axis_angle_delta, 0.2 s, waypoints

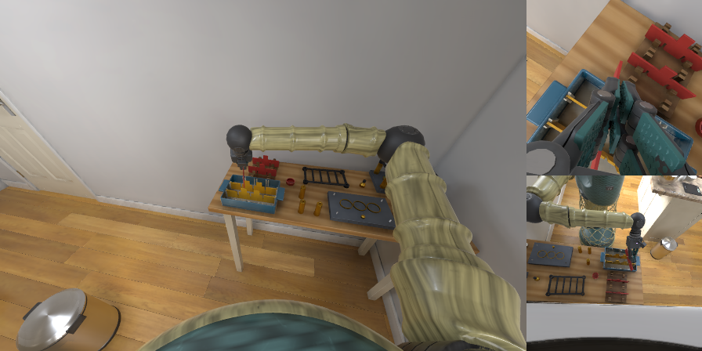R 777 -14 169, 55 -1 -84, -4 -100 -1, 3. Camera 134 -13 642, 75 -11 -65, -15 -99 0

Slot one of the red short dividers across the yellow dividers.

position: -0.9 1.1 0.0; rotation: -0.04 0.12 -0.99 9.1; gripper: 0.0
